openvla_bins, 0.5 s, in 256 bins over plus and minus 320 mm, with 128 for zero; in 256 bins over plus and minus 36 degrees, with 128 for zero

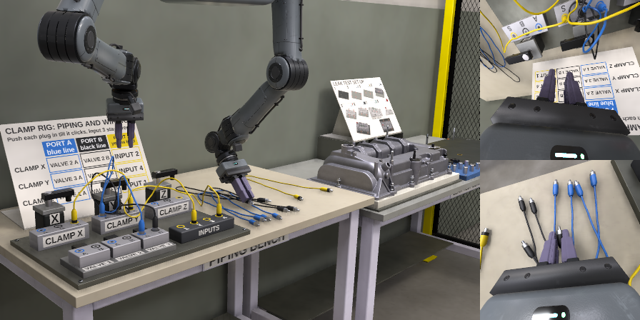R 22 114 1754, 44 82 -37, -76 13 -63, 12. L -320 -49 1567, -9 90 42, -95 5 -31, 21. Base. Camera 537, 2 -97 -22

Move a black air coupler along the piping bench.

128 131 129 128 128 128 1 128 128 128 128 128 128 57 128 128 128
